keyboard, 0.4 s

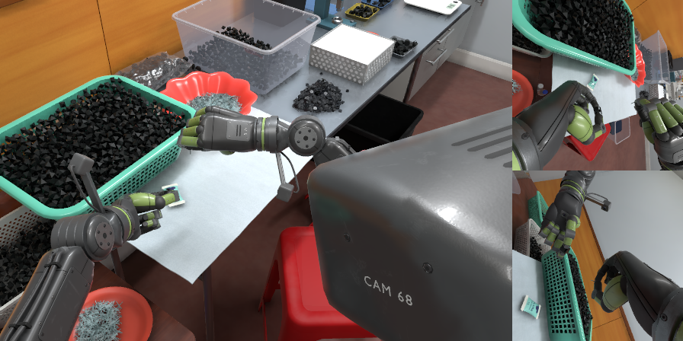R -106 547 670, -70 55 46, -71 -56 -42, 0, tips 17 41 106, 20 51 107, 6 43 70, -10 41 62, -22 40 56. L -124 595 589, 80 19 57, 55 -62 -56, 4, tips 17 -33 106, 18 -59 108, 6 -45 63, -10 -43 56, -22 -42 51. Camera 725, 3 67 74, 100 -4 0

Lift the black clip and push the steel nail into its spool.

R> a23 r2 s36 i5 q4 j5 index 0 1 1 L> a1 r1 s1 q1 l2 x4
